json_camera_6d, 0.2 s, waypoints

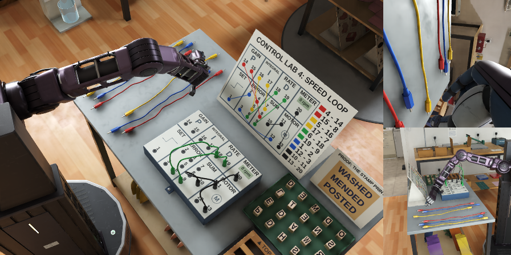R 48 -234 1451, 58 -6 81, -66 -61 43, 12, tips 12 22 105, 13 57 105, 6 36 63, -8 34 55, -18 33 50. Base. Camera 1170, 1 -53 -85
{"arm": {"position": [0.048, -0.234, 1.451], "rotation": [-0.474, 0.788, 0.392, -0.663, -0.613, 0.430], "gripper": 0.012, "thumb": [0.012, 0.022, 0.105], "index": [0.013, 0.057, 0.105], "middle": [0.006, 0.036, 0.063], "ring": [-0.008, 0.034, 0.055], "little": [-0.018, 0.033, 0.050]}, "base": [0.000, 0.000, 0.000]}

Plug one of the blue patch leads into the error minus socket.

{"arm": {"position": [0.049, -0.231, 1.461], "rotation": [-0.462, 0.785, 0.412, -0.663, -0.614, 0.428], "gripper": 0.010, "thumb": [0.012, 0.023, 0.105], "index": [0.013, 0.056, 0.105], "middle": [0.006, 0.036, 0.063], "ring": [-0.008, 0.034, 0.056], "little": [-0.018, 0.033, 0.051]}, "base": [0.000, 0.000, 0.000]}
